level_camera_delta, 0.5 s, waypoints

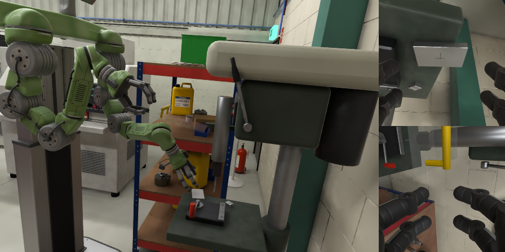R -129 136 769, 83 53 -17, 52 -85 -11, 26, tips 18 -21 147, 18 21 147, -18 21 146, -18 -21 146. L 49 487 944, 57 82 2, -3 0 100, 92, tips 18 54 147, 18 -54 146, -18 -54 146, -18 54 146. Camera 560, 2 25 97, 100 -8 0

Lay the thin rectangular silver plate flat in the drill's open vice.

R499500493500500500558t500470500i500531500m500531500r500469500 L541541501501499482499t500500500i500500500m500500500r500500500
